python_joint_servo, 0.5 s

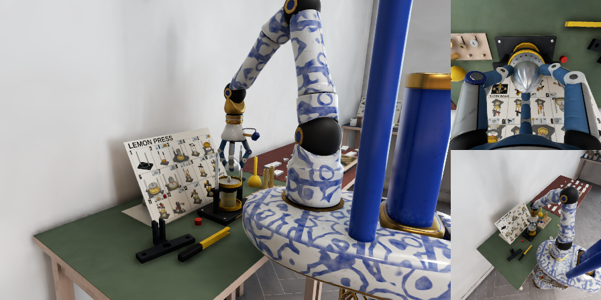R joints 56 15 28 128 -11 40 -65, 356 -173 182, -1 1 -100, 71 70 0, 49, tips 0 -32 146, 29 17 146, -28 16 146. Torso joints 586. Base. Camera -20 778 493, 38 -89 -24, -92 -40 2
arm.servo_j([0.978, 0.270, 0.493, 2.230, -0.190, 0.692, -1.132])
arm.gripper.move(0.049)
arm.move_thumb(0.000, -0.032, 0.146)
arm.move_index(0.029, 0.017, 0.146)
arm.move_middle(-0.028, 0.016, 0.146)
torso.move(0.586)
base.move(0.000, 0.000, 0.000)

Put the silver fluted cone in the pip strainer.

arm.servo_j([0.929, 0.340, 0.465, 2.207, -0.254, 0.644, -1.070])
arm.gripper.move(0.034)
arm.move_thumb(0.000, -0.019, 0.141)
arm.move_index(0.013, 0.007, 0.140)
arm.move_middle(-0.012, 0.006, 0.140)
